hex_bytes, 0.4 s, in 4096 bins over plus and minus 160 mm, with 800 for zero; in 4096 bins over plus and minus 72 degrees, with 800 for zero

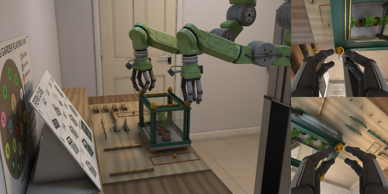R -10 323 1291, 6 100 6, -70 0 71, 28, tips 18 -22 146, 18 22 146, -18 21 147, -18 -21 146. L 184 324 1101, 8 100 1, -16 0 99, 27, tips 18 21 147, 18 -22 146, -18 -21 146, -18 21 147. Base. Camera 550, 0 27 96, 100 1 0

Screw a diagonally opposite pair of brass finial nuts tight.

7F9803800800800800CFF7FA81E8008007DD8008007C97FF800835808800800800800800800D4F7FE7C07FE8008387FF80082A7FF8007C97FF800800800
